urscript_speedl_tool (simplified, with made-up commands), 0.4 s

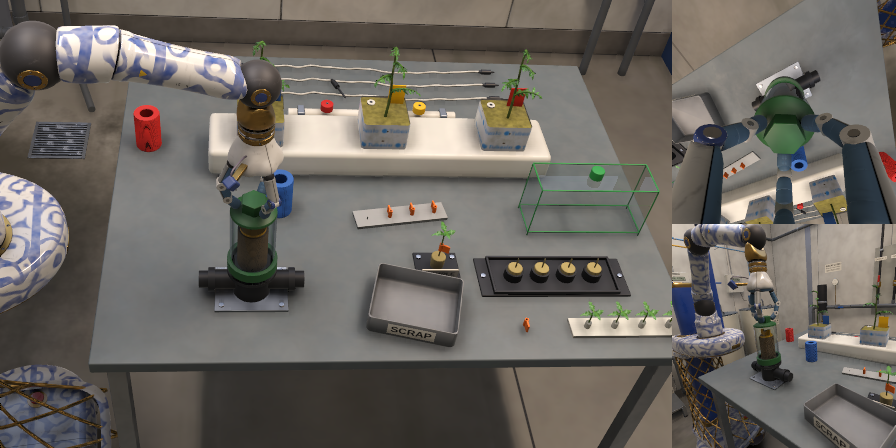R -47 1081 1092, 0 100 -1, -61 1 79, 45, tips 0 -30 147, 27 15 146, -26 16 146. Base. Camera 1326, 6 72 69, 100 -9 0

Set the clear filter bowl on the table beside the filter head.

speedl(in_tool([0.000, 0.000, 0.001, 0.00, 0.00, 0.09]), a=5)
rq_move(162)
set_thumb([0.000, 0.000, 0.000])
set_index([0.000, 0.000, 0.000])
set_middle([0.000, 0.000, 0.000])
set_base([0.000, 0.000, 0.000])
